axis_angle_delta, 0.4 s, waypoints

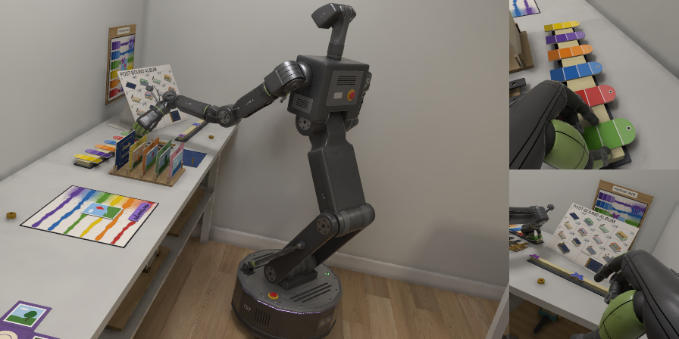R 439 -120 224, -1 58 -82, 64 63 44, 50, tips 15 2 124, 15 91 125, 6 44 74, -10 40 66, -21 39 60. L 561 584 37, 47 31 -83, 58 -81 2, 18, tips 15 -23 124, 15 -69 125, 7 -43 74, -10 -40 66, -21 -39 59. Base. Camera -1264 1591 727, 67 -65 -36, -64 -75 16

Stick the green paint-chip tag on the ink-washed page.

right position: 0.1 0.0 0.0; rotation: 0.16 0.99 -0.01 0.1; gripper: 5.0; thumb: 0.0 0.1 0.0; index: 0.0 0.1 0.1; middle: 0.0 0.0 -0.1; ring: 0.0 0.0 0.0; little: 0.0 0.0 0.0
left position: -0.1 -0.1 -0.5; rotation: -0.78 0.61 -0.14 0.4; gripper: 1.4; thumb: 0.0 -0.5 0.0; index: -0.1 0.4 0.0; middle: 0.0 0.0 -0.1; ring: 0.0 0.0 0.0; little: 0.1 0.0 0.0
base: 0.0 0.0 0.0
